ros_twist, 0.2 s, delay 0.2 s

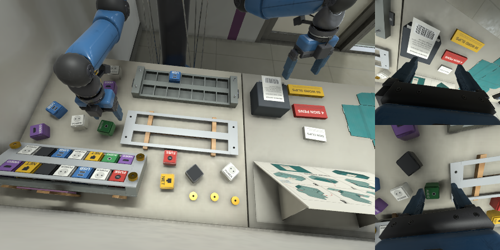R 478 -306 77, 0 1 -100, 21 98 1, 66. L 459 350 172, 24 8 -97, -1 100 8, 94. Base. Camera 796 -127 644, -39 12 -91, 18 98 6

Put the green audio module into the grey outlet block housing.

right_twist: {linear: {x: 0.014, y: -0.017, z: -0.016}, angular: {x: -0.01, y: -0.01, z: -0.10}}
right_gripper: {position: 0.066}
left_twist: {linear: {x: 0.000, y: 0.000, z: 0.000}, angular: {x: 0.00, y: 0.00, z: 0.00}}
left_gripper: {position: 0.094}
cmd_vel: {linear: {x: 0.000, y: 0.000}, angular: {z: 0.00}}
